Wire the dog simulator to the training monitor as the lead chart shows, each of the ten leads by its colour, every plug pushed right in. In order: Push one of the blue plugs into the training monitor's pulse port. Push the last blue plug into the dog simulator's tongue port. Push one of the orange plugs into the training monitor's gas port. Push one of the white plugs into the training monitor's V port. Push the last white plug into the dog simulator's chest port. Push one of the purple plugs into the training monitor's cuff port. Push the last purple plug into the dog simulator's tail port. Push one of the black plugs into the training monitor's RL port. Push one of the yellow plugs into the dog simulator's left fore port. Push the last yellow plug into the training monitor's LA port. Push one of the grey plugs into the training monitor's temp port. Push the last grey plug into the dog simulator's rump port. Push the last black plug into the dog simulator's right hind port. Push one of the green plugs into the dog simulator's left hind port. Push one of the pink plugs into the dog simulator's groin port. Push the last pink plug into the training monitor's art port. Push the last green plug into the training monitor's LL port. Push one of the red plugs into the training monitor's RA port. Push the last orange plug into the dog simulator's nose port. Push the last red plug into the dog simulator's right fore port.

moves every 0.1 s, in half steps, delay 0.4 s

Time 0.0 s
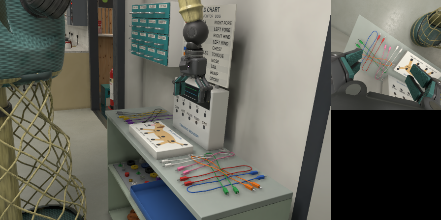C516 R526562513499600500435499576112e488391528

hold
R498498501 B500500496
B500500487
B500500475
R499500496 B500500462
B500500451
R496500497 B500500442
R496498500 B500500435
B500500429
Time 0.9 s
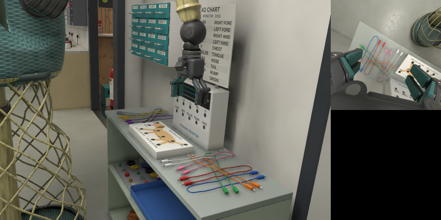C516 R522562504499600500439499579112e485390523

R498498500 B500500427
B500500426
B500500428
B500500431
B500500438
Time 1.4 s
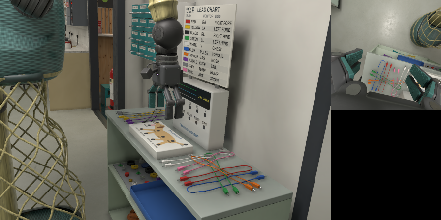C516 R496562457500600501463499593112e464391484

B500500447
R501498504 B500500456
B500500468
B500500480
R503498503 B498500492
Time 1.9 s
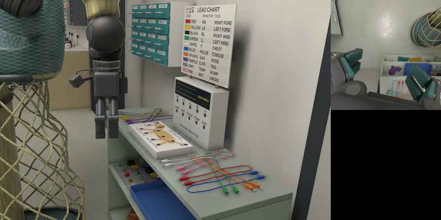C516 R464562426500600501485499599112e442391461

R504498505 B490500499
B476500501
B462500501
B452500501
B449500500
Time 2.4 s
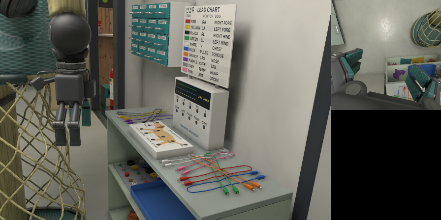C516 R450562416500600501493499600112e427391451

B452500500
R505502502 B461500500
B474500500
B488500501
B497500509
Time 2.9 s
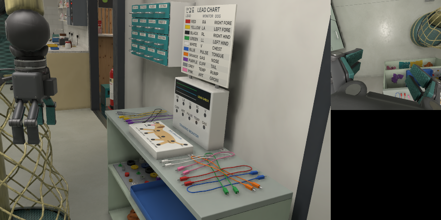C516 R424561415500600501493499600112e403390450

B500500524
R506500504 B500500540
B500500551
R499496504 B501500561
B501500567
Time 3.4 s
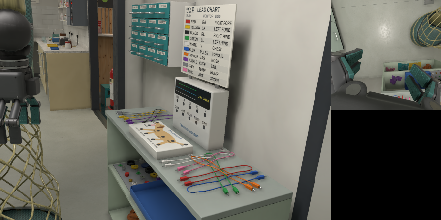C516 R421562416500600501491499600112e397391450

B500500569
R500500502 B500500567
B500500559
B500500548
B501500536
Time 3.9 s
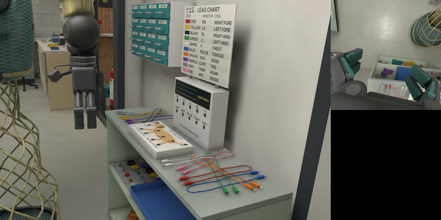C516 R458562449500600501467499594112e427391477

R496498498 B501500521
R498500496
R496500496
hold
hold
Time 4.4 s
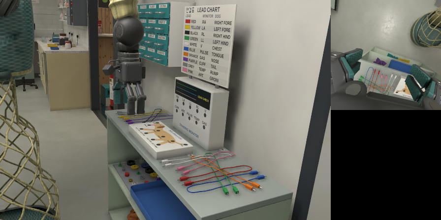C516 R476562475499600500452500588112e441391498

hold
hold
hold
hold
R500504502
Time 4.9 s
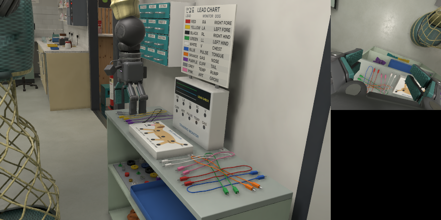C516 R476562475500600501452499588112e441391497

R500514502e500514500
R498526500e498526502
R498534500e498536500
R500542502e502542498
R500550502e506548496
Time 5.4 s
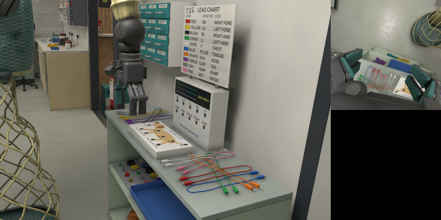C516 R476564475500600500452499588112e441392497

R500544500e502544498
R500540500e500540498
R498536502e500538500
R498538502e500538500
R498536500e498538500
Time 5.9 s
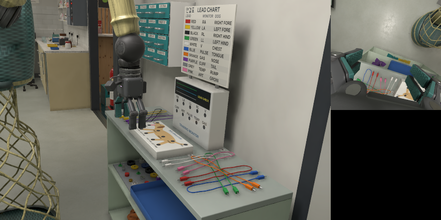C516 R476575475499600501452499588112e442402497

R498538500e498538500
R500540500e500540500
R500540502e500542500
R498540502e500540500
R498538502e500538500
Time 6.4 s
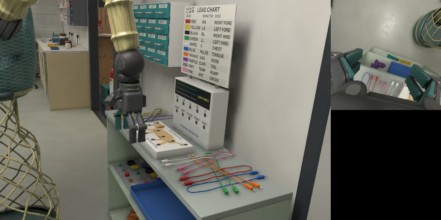C516 R476585474500600501452499588112e442413496

R500536500e500538500
R500536500e500538500
R498536500e500538500
R498536502e498538500
R500536502e498538502
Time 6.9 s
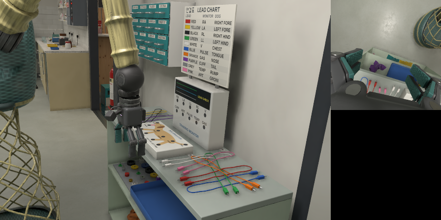C516 R476597475500600501452499588112e442424496

R500530500e496534504
R498520500e494524504
R498508502e496512504
hold
R500500502
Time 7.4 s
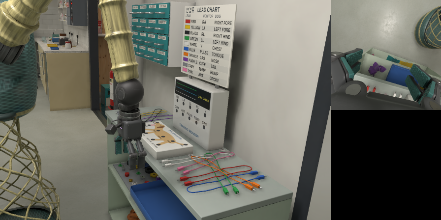C516 R476607475500600501452499588112e442435497

hold
hold
hold
hold
Re496502502
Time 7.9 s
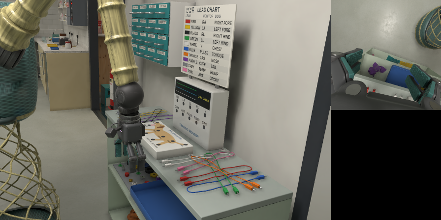C516 R476609475500600501452499588112e441438497

hold
R498498500e488504506
Re484506510
R498498502e484508512
Re482506514
R500498500e480510516
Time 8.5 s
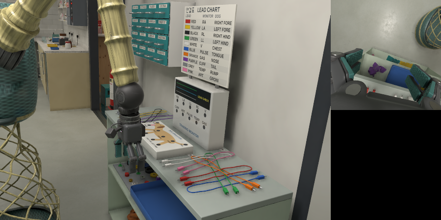C516 R476609475500600501452499588112e440438498

Re478512516
Re478512518
Re476514518
Re476516518
Re474516520
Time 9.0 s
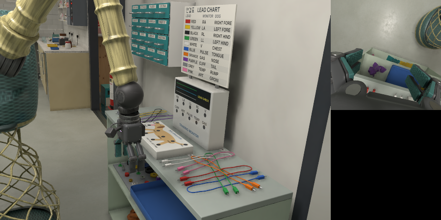C516 R476609475500600500452499588112e436440501

Re474516520
Re474518518
Re474518518
Re474520520
Re476520518
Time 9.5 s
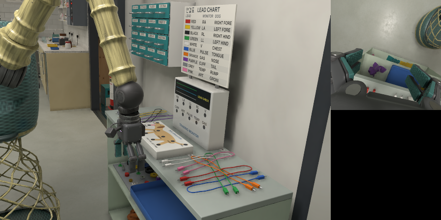C516 R476609474500600501452499588112e427445506

Re478518516
Re482516514
Re486514512
Re488512510
Re490510508
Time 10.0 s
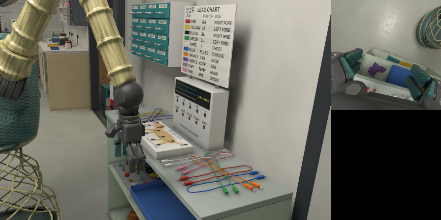C516 R476609474500600501452499588112e420451511

R498502502
R498502502e496506502
hold
hold
hold
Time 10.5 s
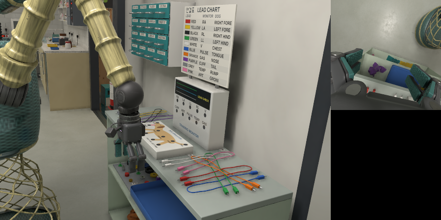C516 R476609474500600500452499588112e417453513

hold
R520498508502504500494
R540498517504508500475
R554498523512520502500
R560498525520532504480
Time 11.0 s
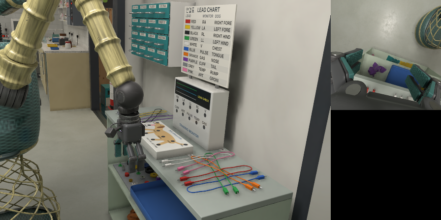C516 R476609475499600501452499588112e416454514

R558498523524538504500
R556498525526542504481
R552498525528544504500
R552498525528544504494e523526464
R552498523528542504500
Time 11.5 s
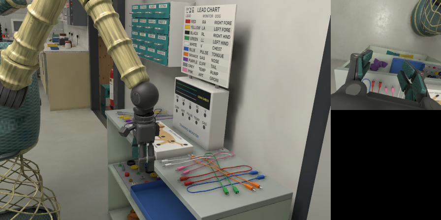C516 R488609479498599511469489594071e422457512

R554498525528542506500
R554498525528544506500
R552500525528544506500
R552500527528542506500
R554500525528542506500
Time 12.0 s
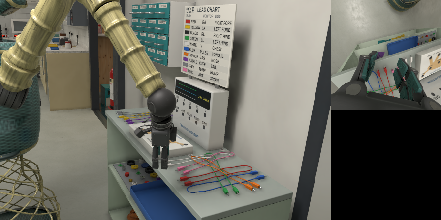C516 R505608487503592538514462591054e430466502

R554500525530542506500
R554500525530542506500e513526466
R554500525528542506500
R554500527528542508500
R552502527530542508500
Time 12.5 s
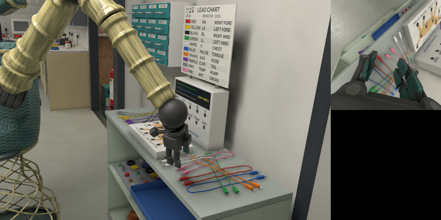C516 R518609493514582556548445569054e433472494

R552502525530542506500
R554502523530542508500
R554502525530542508500
R554504525530542508500e506528468
R554504523530542508500e506530468
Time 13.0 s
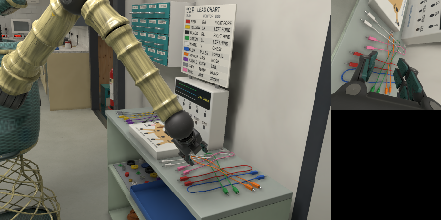C516 R533609500533567567572437528054e437479485

R554504523530542508500e505532464
R554502521530542508500
R554502519530540508500
R554504519532540508500
R556506517532540510500e509544464
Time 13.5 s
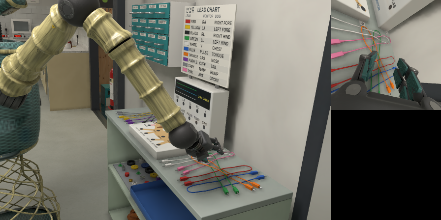C516 R549610506554552567580443480054e440488477

R556506513532540510500e512544472
R556506513530540508500e514544478
R554506511530540508500e522538496
R554508509532540511500e532528519
R556512511532540509500
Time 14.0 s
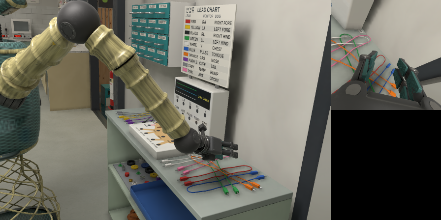C516 R567612511574539554566466433054e443501466

R558518515526534506500
R556526517520528506500
R542528515514516504500
R524528510506506500500
R508522502
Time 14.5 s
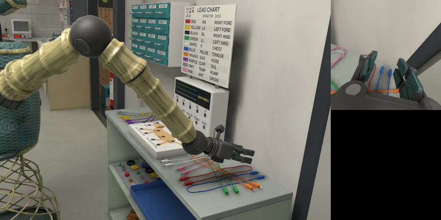C516 R581615513587533537542492410054e449508469

R500514506
hold
R498498506
R498498502
hold
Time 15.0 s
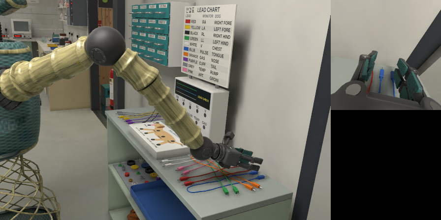C516 R590623515590532531532500405054e458515477

R498500498
hold
hold
hold
hold
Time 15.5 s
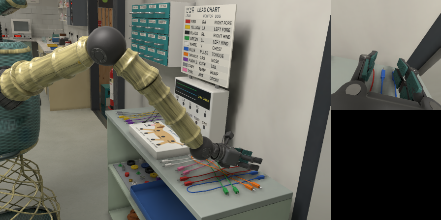C516 R589622516590532531532500405054e459515478

hold
R498496502
R498496504
hold
hold
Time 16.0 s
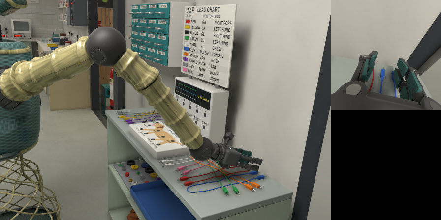C516 R589623516590532531532500405054e458515478

hold
hold
R500500500500500502467
R500502498500496502500
R500504496500492500500
R502506494500490500500
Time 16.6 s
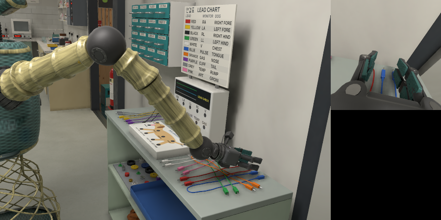C516 R589622516590532531532500405054e458515478

R502506496
R498508500
R498506502500498500500
R498506504
R498506502
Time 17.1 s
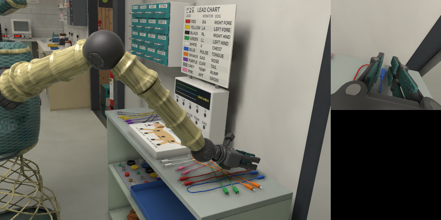C516 R590623515588533535537500407021e457518473

R498508502
R498508500
R500508498
R500510498
R498510502
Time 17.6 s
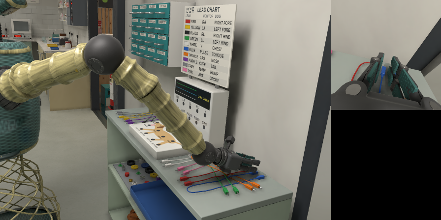C516 R590626515587533536538501408021e458521472

R498506504
R498506502
R500506502
R500508502
R500498500
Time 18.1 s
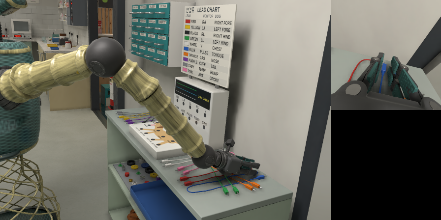C516 R590629515587533536538501408021e459523472

R500498502
R498498502
hold
hold
hold
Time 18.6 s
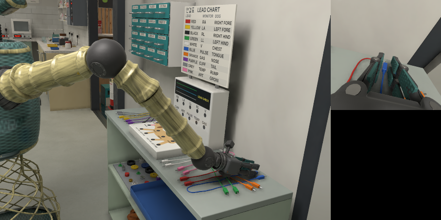C516 R590630515587533536538500408021e459524473

R500498502500500500479
hold
hold
hold
hold
